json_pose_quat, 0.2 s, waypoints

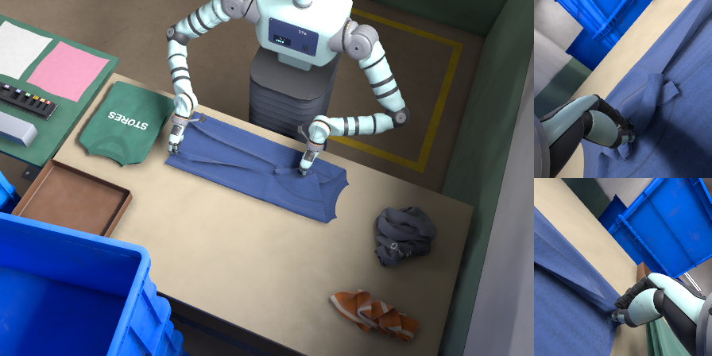R 507 -301 831, 26 -1 -97, 97 -1 26, 0, tips 11 29 105, 17 40 105, 3 42 106. L 393 193 838, 1 0 -100, -100 0 -1, 0, tips 12 -30 105, 18 -41 105, 4 -40 105. Base. Camera 1421 357 2671, -45 -14 -88, -37 93 5
{"right": {"position": [0.507, -0.301, 0.831], "rotation": [0.094, 0.704, 0.698, 0.090], "gripper": 0.000, "thumb": [0.011, 0.029, 0.105], "index": [0.017, 0.040, 0.105], "middle": [0.003, 0.042, 0.106]}, "left": {"position": [0.393, 0.193, 0.838], "rotation": [0.002, -0.708, 0.706, -0.001], "gripper": 0.000, "thumb": [0.012, -0.030, 0.105], "index": [0.018, -0.041, 0.105], "middle": [0.004, -0.040, 0.105]}, "base": [0.000, 0.000, 0.000]}

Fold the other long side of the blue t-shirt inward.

{"right": {"position": [0.507, -0.300, 0.831], "thumb": [0.017, 0.061, 0.089], "index": [0.015, 0.021, 0.094], "middle": [0.004, 0.030, 0.099]}, "left": {"position": [0.393, 0.193, 0.836], "thumb": [0.017, -0.063, 0.088], "index": [0.015, -0.021, 0.095], "middle": [0.004, -0.031, 0.099]}}
